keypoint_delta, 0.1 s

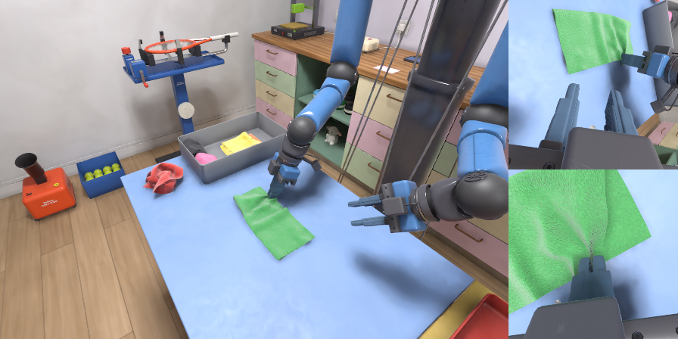R 41 590 631, -34 94 -10, -26 0 97, 2. L 213 460 423, -67 61 42, -6 -60 79, 30. Base. Camera 607, -2 62 79, 100 3 0

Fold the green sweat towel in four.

R500502500502501497500501505 L500500500 B500500500
